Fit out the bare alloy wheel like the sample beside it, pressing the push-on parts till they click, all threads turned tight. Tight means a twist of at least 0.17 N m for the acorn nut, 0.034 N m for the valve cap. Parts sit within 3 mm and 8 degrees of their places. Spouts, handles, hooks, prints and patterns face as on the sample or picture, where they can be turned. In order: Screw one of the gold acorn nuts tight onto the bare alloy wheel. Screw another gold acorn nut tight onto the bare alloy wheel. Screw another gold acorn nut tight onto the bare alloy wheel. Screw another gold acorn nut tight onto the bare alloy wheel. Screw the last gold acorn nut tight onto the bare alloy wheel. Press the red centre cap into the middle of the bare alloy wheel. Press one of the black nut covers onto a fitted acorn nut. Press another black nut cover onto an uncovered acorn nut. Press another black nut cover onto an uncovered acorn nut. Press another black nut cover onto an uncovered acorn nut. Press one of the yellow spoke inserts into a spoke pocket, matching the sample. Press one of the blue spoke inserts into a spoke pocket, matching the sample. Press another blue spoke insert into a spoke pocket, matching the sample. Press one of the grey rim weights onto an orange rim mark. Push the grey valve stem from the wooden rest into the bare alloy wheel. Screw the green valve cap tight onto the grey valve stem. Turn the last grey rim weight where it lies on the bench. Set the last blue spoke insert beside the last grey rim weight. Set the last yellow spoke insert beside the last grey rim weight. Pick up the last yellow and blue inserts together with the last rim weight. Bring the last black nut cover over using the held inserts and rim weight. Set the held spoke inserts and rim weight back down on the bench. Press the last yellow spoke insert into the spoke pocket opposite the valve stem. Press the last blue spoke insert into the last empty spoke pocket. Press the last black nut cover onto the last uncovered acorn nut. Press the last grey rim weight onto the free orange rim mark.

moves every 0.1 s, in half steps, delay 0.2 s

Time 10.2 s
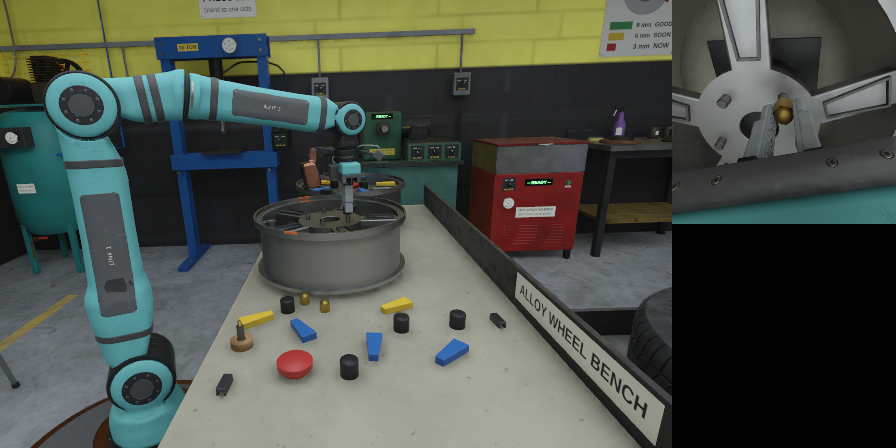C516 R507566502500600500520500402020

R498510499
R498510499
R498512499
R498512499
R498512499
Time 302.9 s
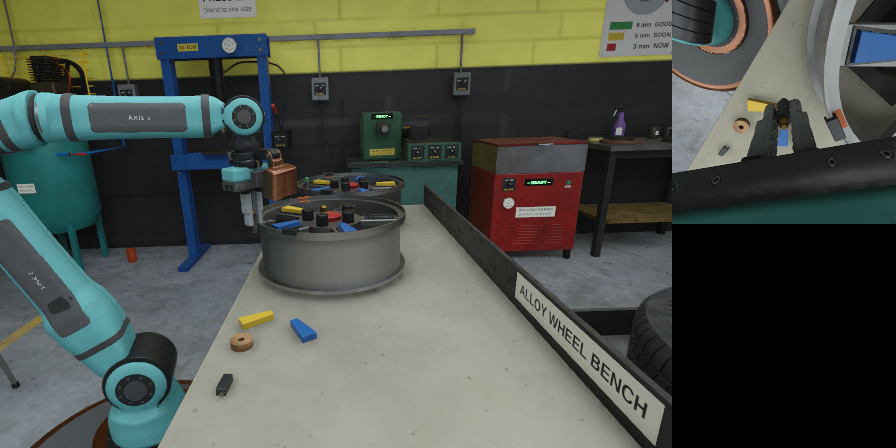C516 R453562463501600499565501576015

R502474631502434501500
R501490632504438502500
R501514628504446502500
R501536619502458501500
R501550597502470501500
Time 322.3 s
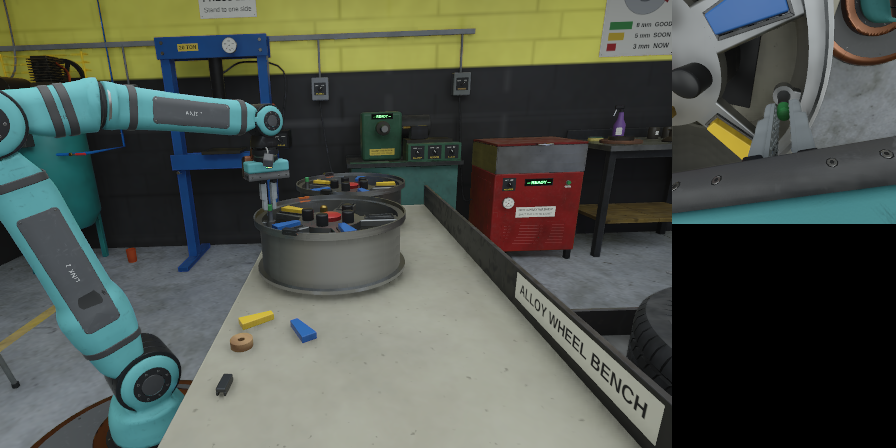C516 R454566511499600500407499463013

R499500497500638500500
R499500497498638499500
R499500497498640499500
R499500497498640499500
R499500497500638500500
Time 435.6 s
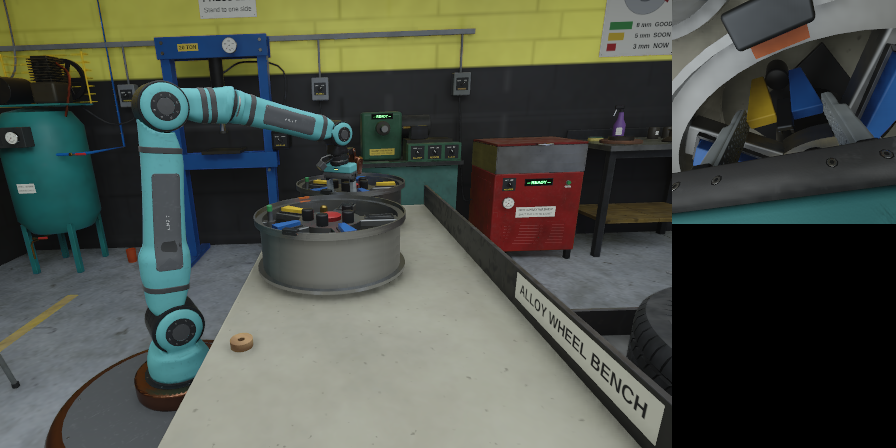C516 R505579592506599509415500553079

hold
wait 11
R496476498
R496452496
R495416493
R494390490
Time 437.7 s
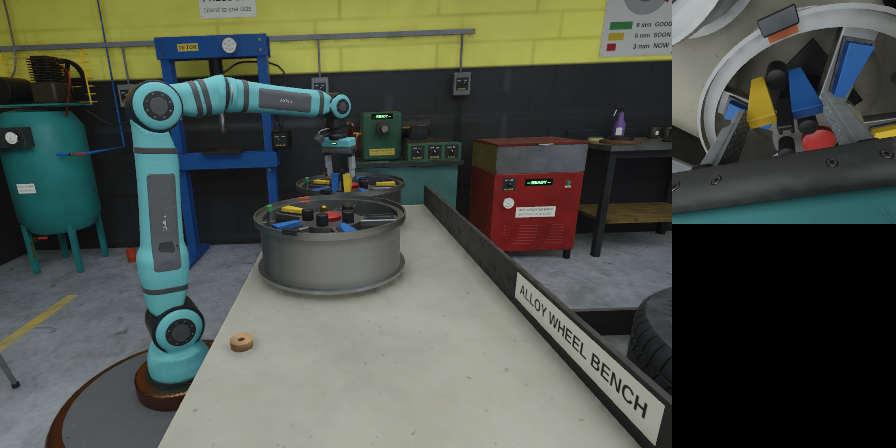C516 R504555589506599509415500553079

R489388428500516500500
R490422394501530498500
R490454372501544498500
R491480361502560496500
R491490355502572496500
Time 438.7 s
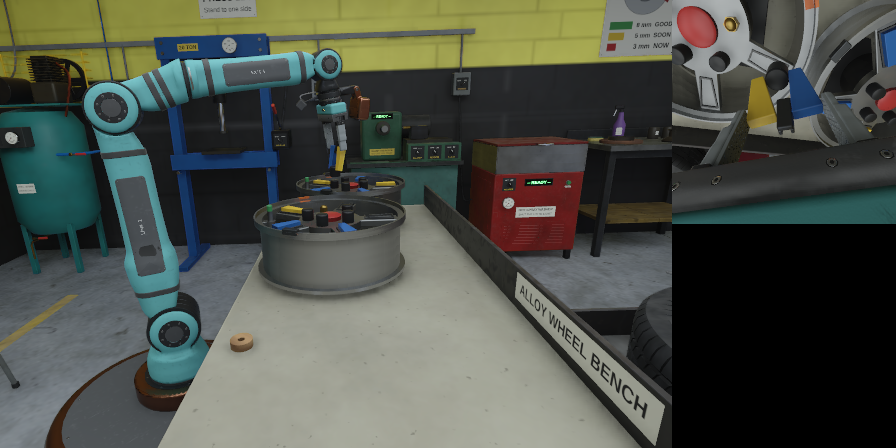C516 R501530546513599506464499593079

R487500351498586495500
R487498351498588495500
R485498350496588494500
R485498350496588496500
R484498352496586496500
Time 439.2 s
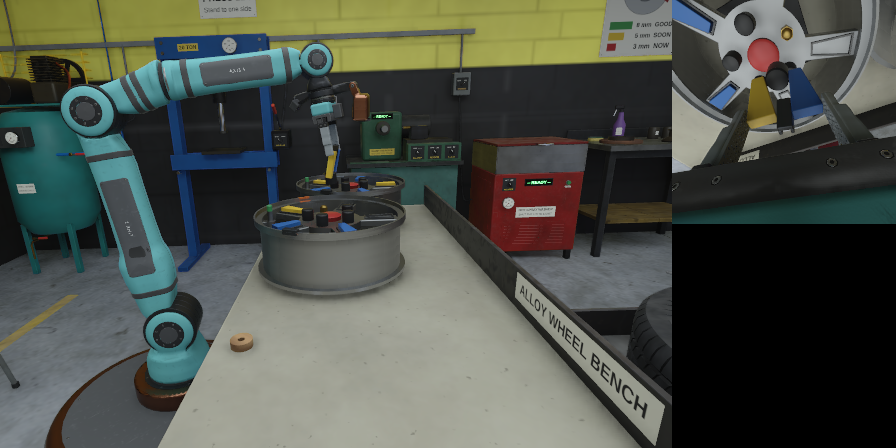C516 R499530518516599498519499598079

R484500352495586497500
R484500352495586497500
R484500352495586497500
R483500353495586497500
R483498353494586499500
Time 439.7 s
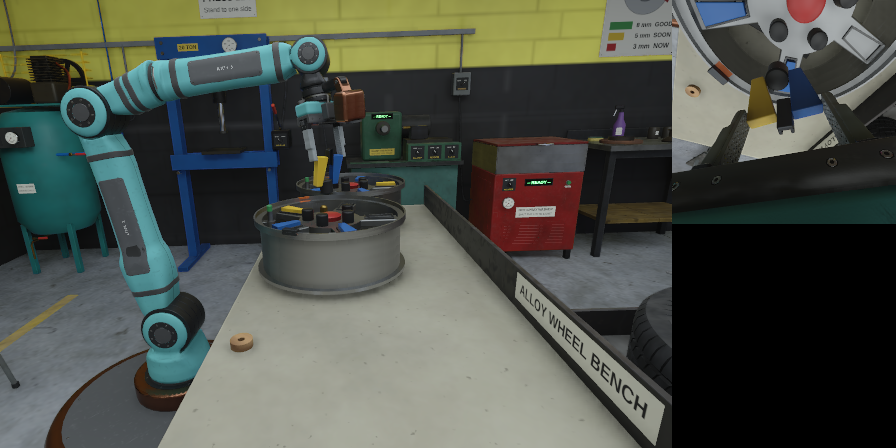C516 R496530488514598486573500568079

R483498353493586501500
R483498353493586501500
R483500353493586501500
R482500355493588501500
R482500355493586501500
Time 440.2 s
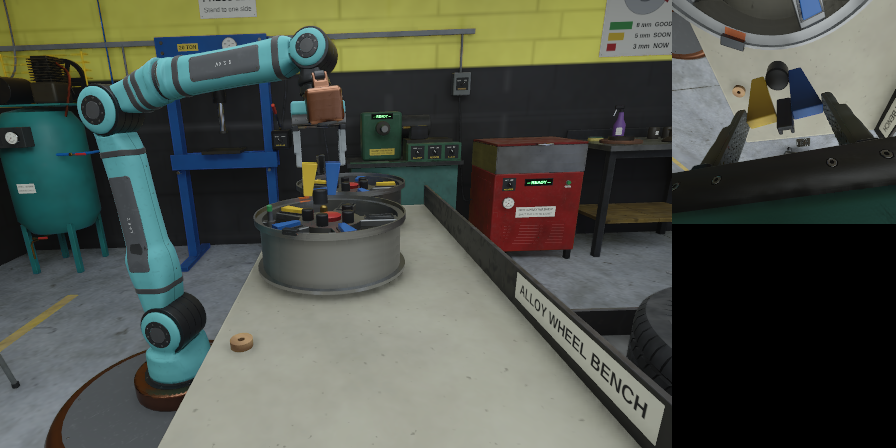C516 R493530458503597477599500513079

R482502355494584504500
R483510358494580504500
R486536370496574504500
R488568389496566503500
R490600426496556503500
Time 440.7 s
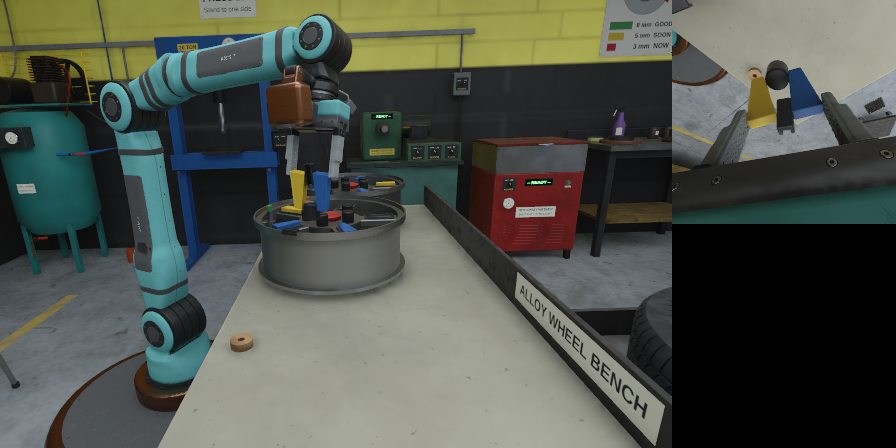C516 R490530428487596477588500453079

R494624459496546503500
R495636484496534503500
R498638495497526501500
R498636499500516500500
R497630501
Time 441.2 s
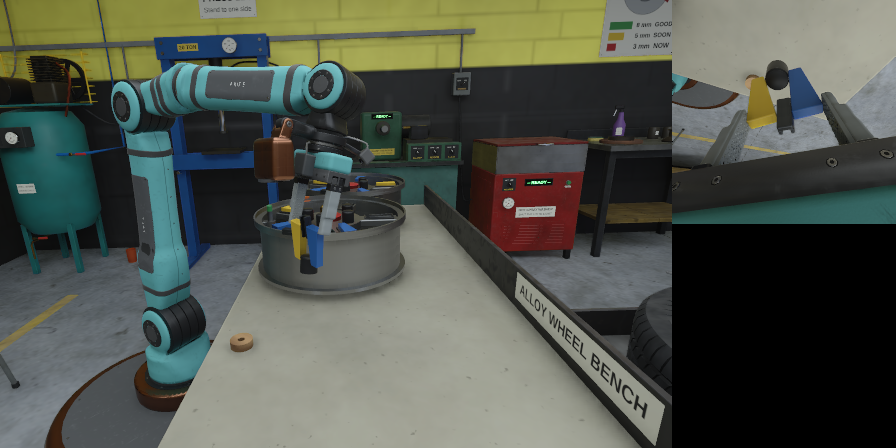C516 R488550413477596482563500422079

R497616501
R497596501
R498570499
R498548499
R498526499
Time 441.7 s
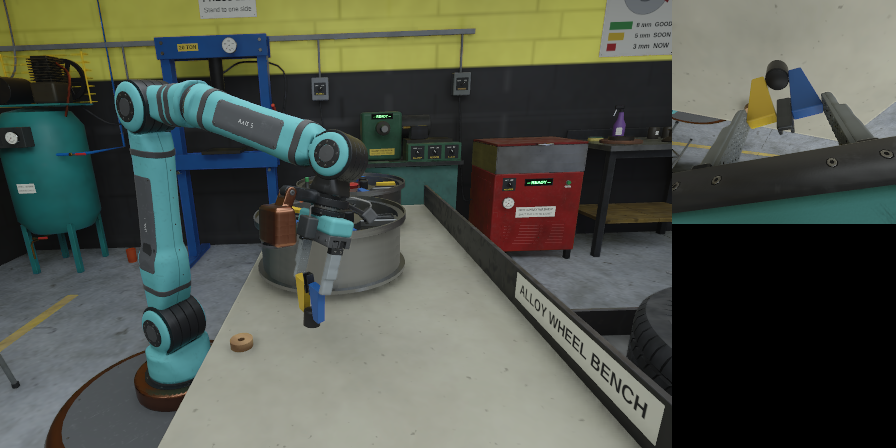C516 R488579412475596484557500418079

hold
R497500501
hold
hold
hold
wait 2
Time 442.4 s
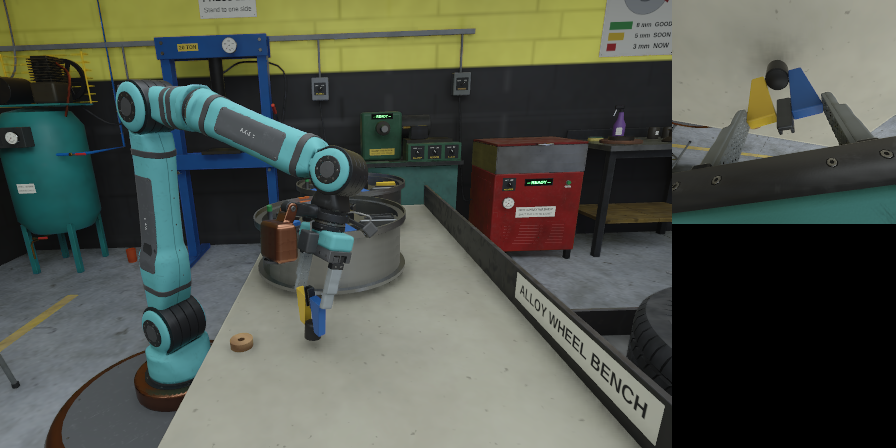C516 R488584413476596483557500418079

hold
hold
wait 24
R498506499
R498516499
R498524499
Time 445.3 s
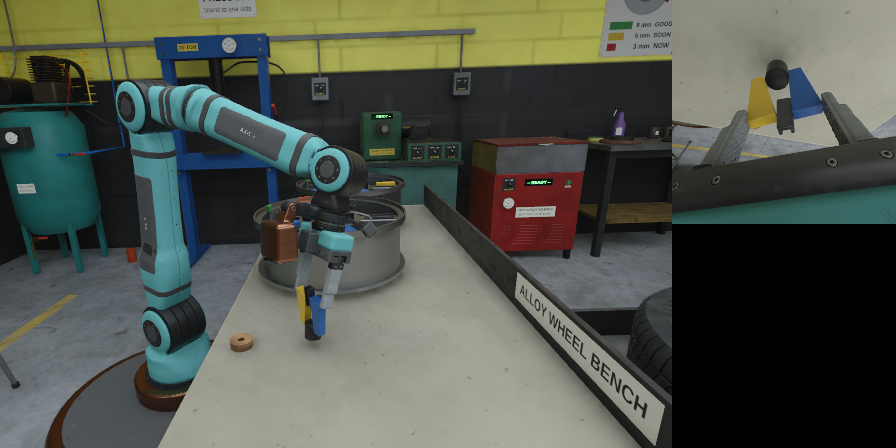C516 R488584413476596483557500418079

R498524499
R498516499
hold
hold
hold
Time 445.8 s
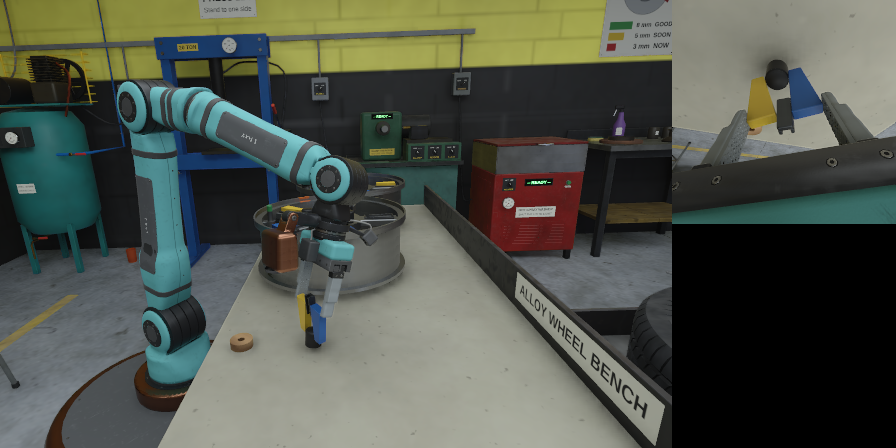C516 R488588412476596483557500418079

hold
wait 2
R497496501500500500509
hold
hold
R498498499500500500509
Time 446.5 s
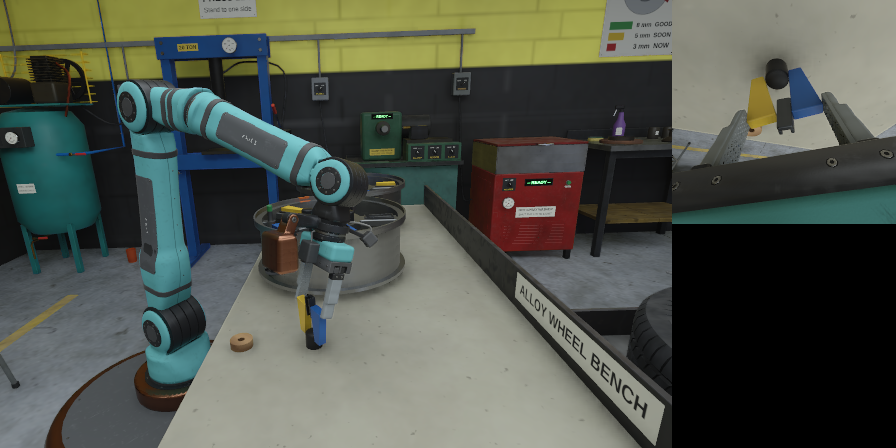C516 R488589412476596483557500418080

hold
R498496499
R498490499
R497482501
R497472501
R497466501
R498462499
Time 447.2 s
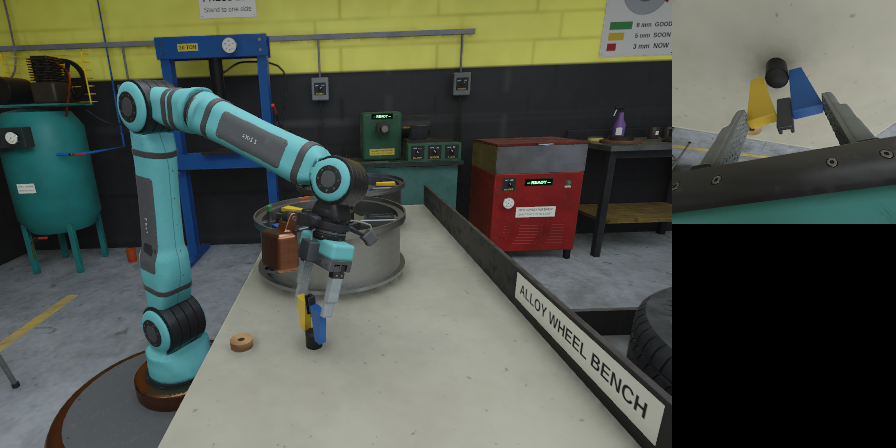C516 R488588412475596483557501418080

R498462499
R498466499
R498470499
hold
hold
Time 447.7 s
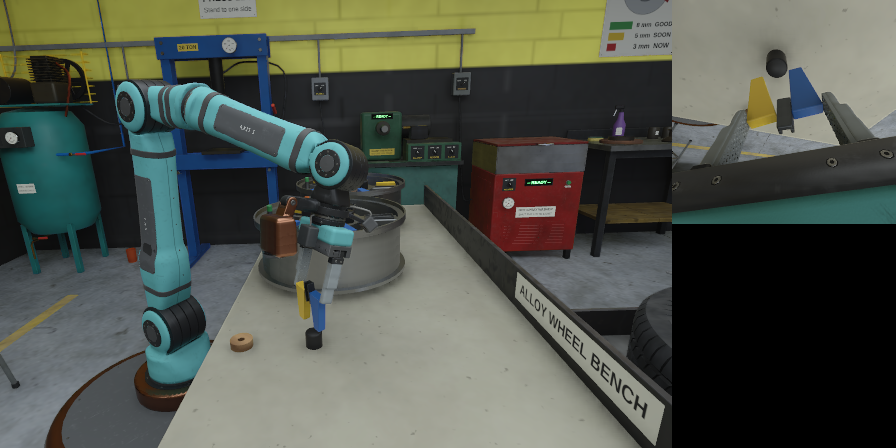C516 R488581413475596483557500418080

hold
hold
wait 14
R491496496503504495500
R482496491505506489500
R472496484513512478500
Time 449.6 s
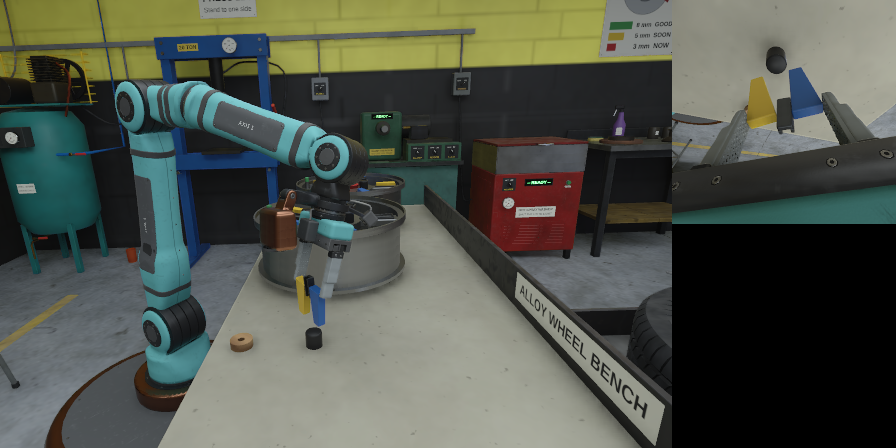C516 R488579412475596483557500418080

R463496480520516468500
R456496472525520459500
R449494468526522452500
R445492462525522450500
R442490460524524447500
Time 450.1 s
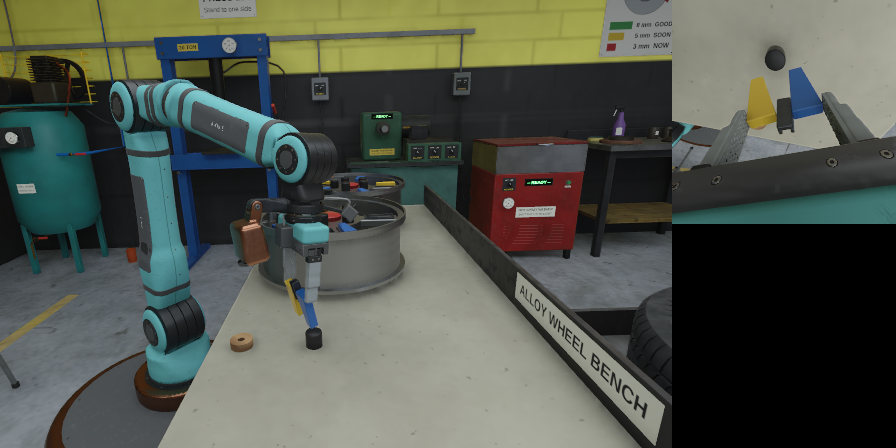C516 R483579409490599495550501413080

R441488457522524446500
R439490456520524445500
R439488456518524446500
R440488455516524445500
R438490454514524444500
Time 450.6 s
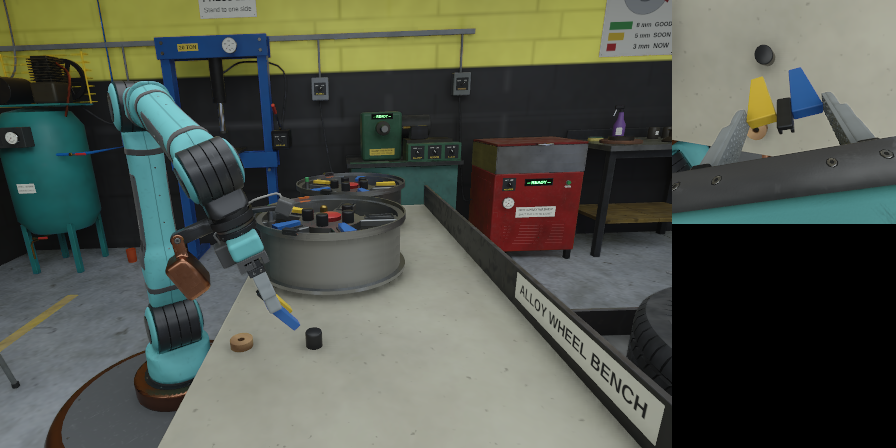C516 R471577401529595511535500406080

R438494454512524444500
R440506455510524445500
R446518455510524445500
R454536462507522445500
R464550469507522445500
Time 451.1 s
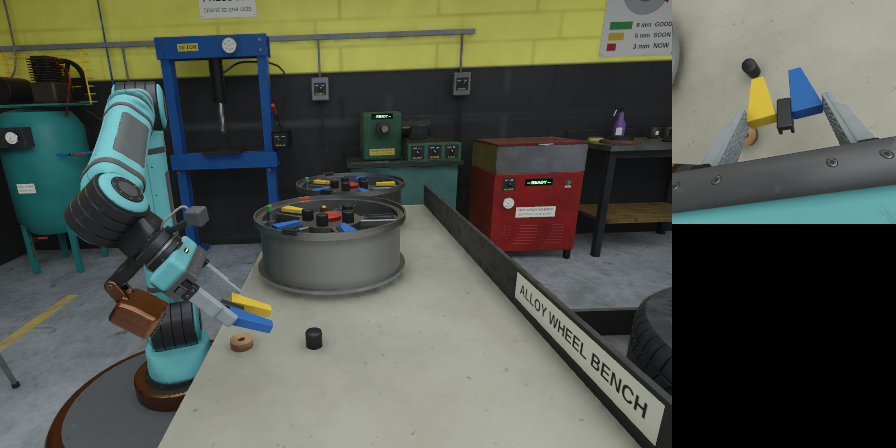C516 R459576391566574512518500402080

R477562480504520451500
R487570487501518458500
R495572493500514469500
R499570497500510478500
R500570500500506487500
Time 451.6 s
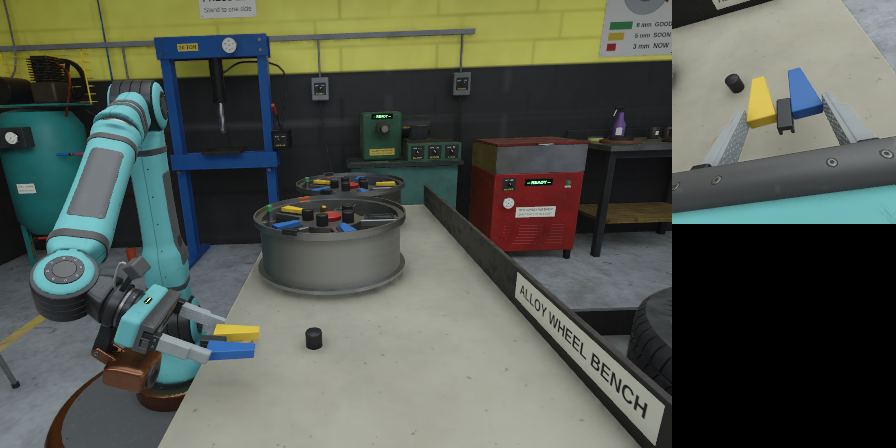C516 R452588385591542502502500400080

R499568502
R499558502
R499544502
R499528502
R497516501
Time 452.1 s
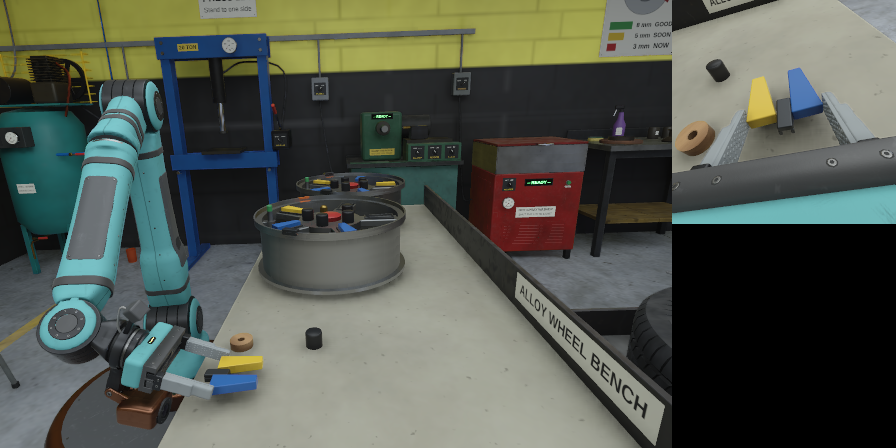C516 R452603385594534498498500400080

R497508501
R499504502
hold
hold
hold
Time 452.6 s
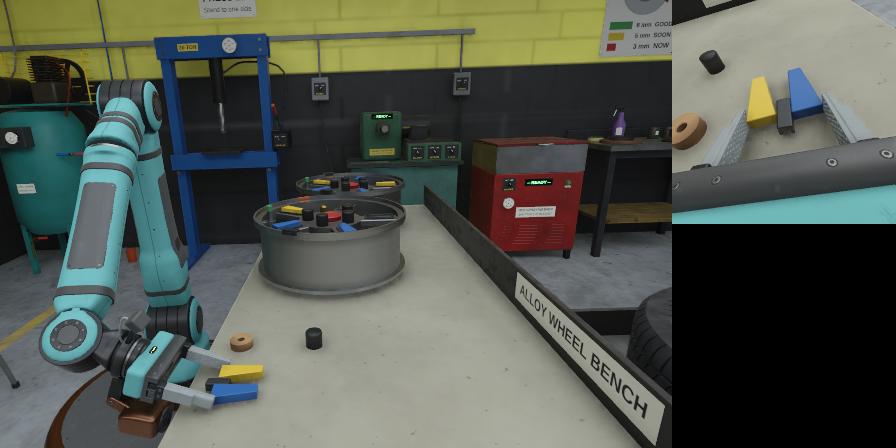C516 R452606385594535498498500400080

hold
hold
hold
R498498504
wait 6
R499498502501500498512
hold
hold
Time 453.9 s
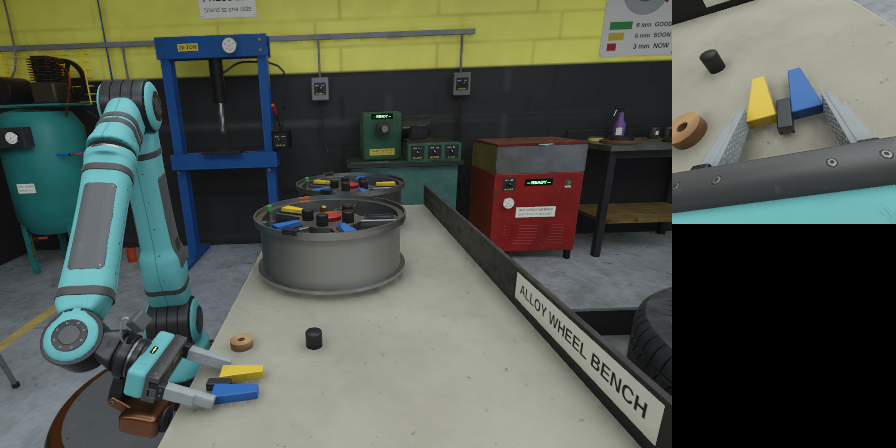C516 R452606385594535498498500400080

R499498502500500500500
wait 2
R499478502
R500458500
R500438500499500502500
R502434501500500504500
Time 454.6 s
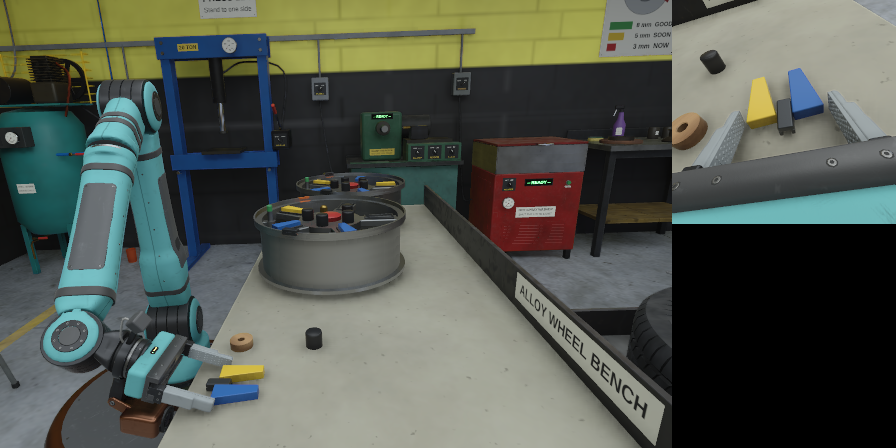C516 R452606385594534499498500400092

R502446501500500513500
R504462502499500524500
R504478502500500536500
R504484502501500547460
R502488501501500552460
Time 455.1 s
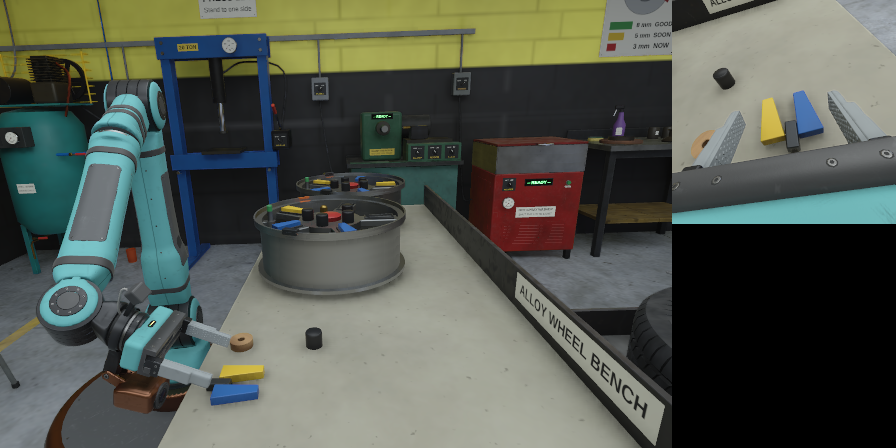C516 R453596385592538499498500400092

R502488501502500555460
R502490501500500554500
R504492500499500555500
R504496500499500555500
R504498500499500555500
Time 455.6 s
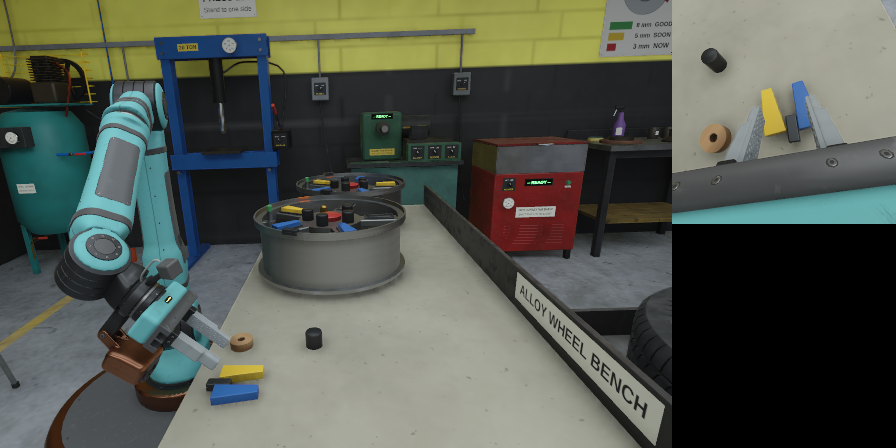C516 R454593385571570499498501400046

R503500499499500555500
R503500499500500554500
R500500500502500555500
R500502500502500555500
R500500500500500549500
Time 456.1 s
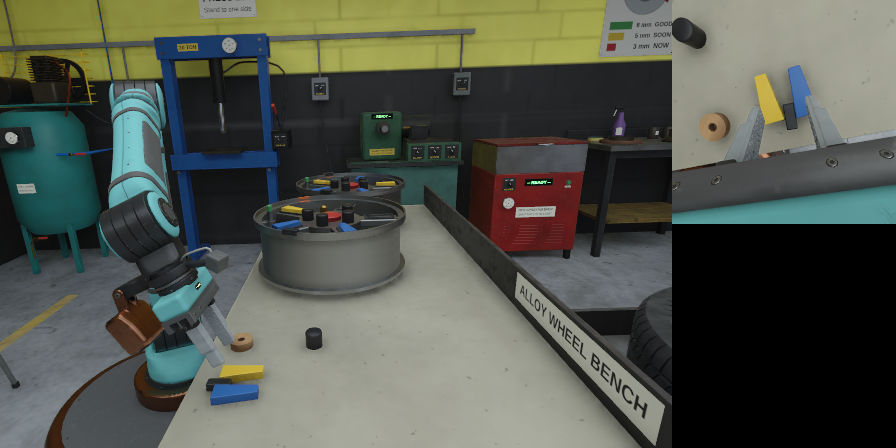C516 R455593385538592499498500400046

R502502501499500542500
R502500501500500531500
R506500501500500522500
R511502501
R517506502
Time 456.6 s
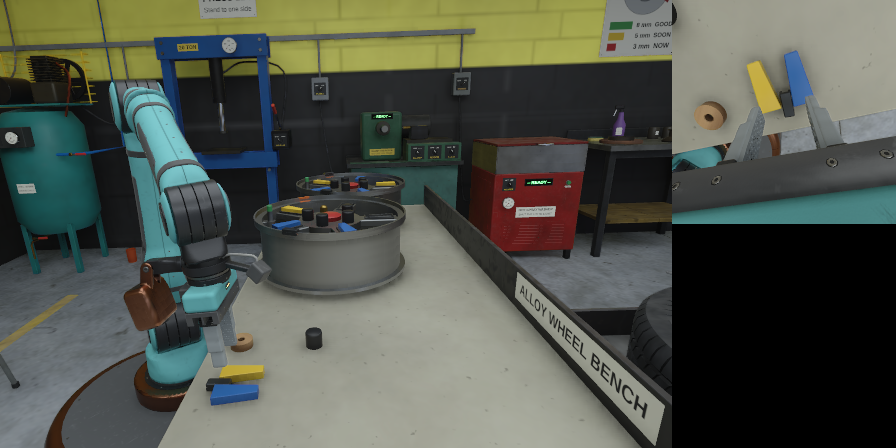C516 R455593385505600500498500400046

hold
hold
R502498501
hold
hold
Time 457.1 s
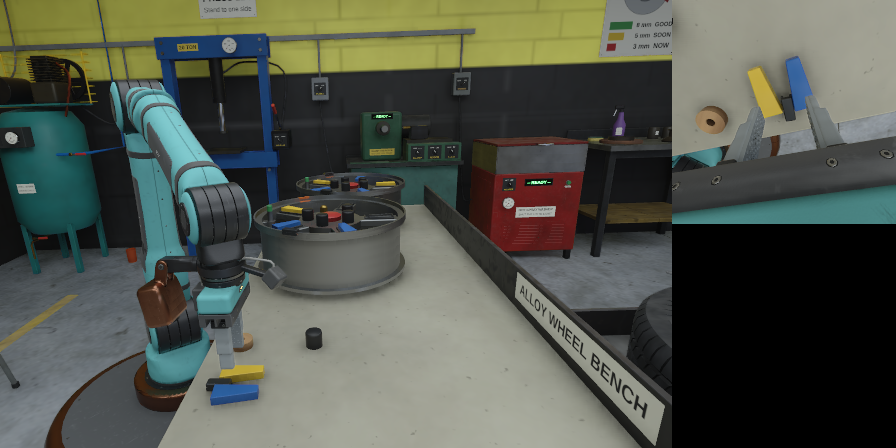C516 R458594385500600500498500400046

R502504510
R504512520502498501500
R506518532502494501500
R507520535500488500489
R507516530500486500500
R505512522500488500500
R503506513500492500500
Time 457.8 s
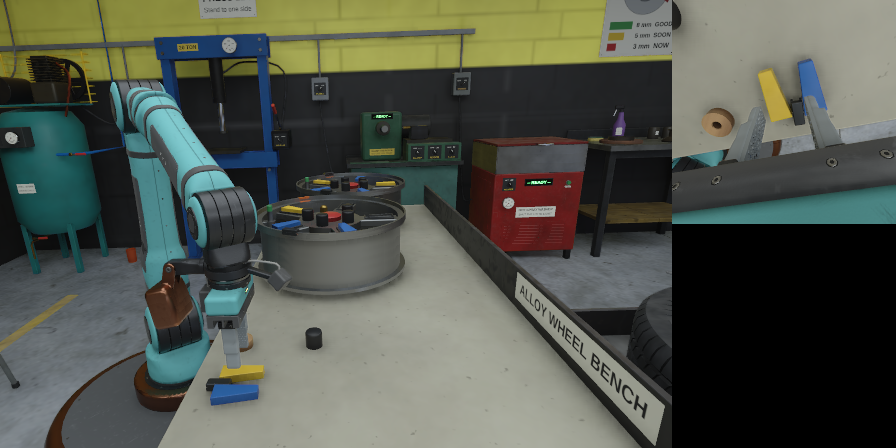C516 R459596388499600500500500400045

hold
hold
hold
R499514502
R500530500
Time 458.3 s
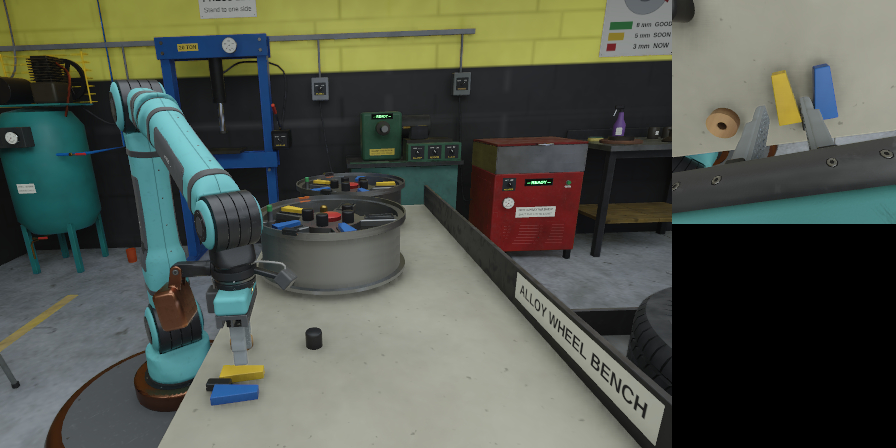C516 R460598392499600500507500400035

R500542500
R500540500
R499530502
R497520501
hold
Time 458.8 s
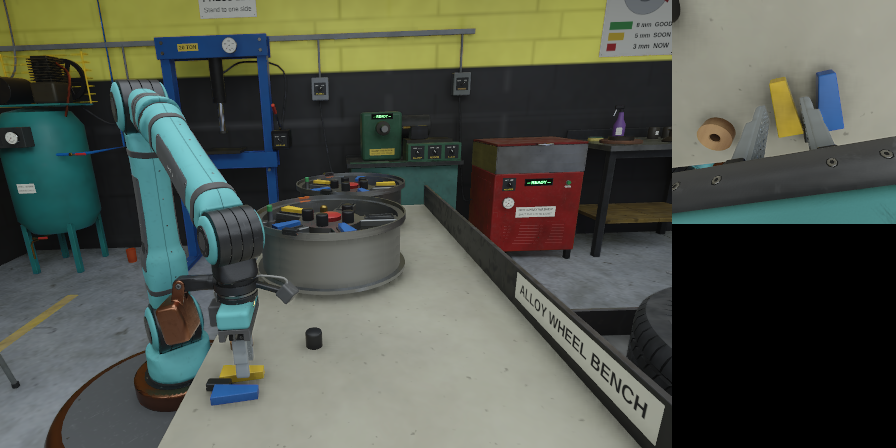C516 R460604392499600500507500400035

R498504499
hold
R499500502501500498465
hold
hold
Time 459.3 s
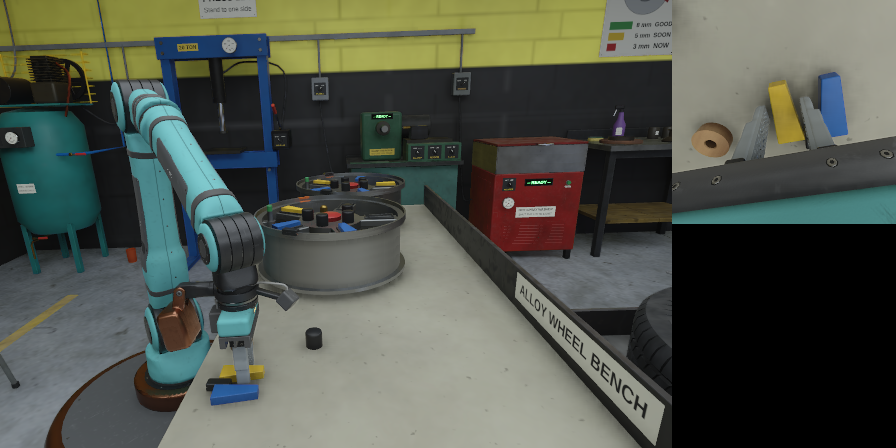C516 R460607392499600500507500400035

hold
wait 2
R504480511
R511462523500498500500
R523440547500494500500
R537428570500484500500
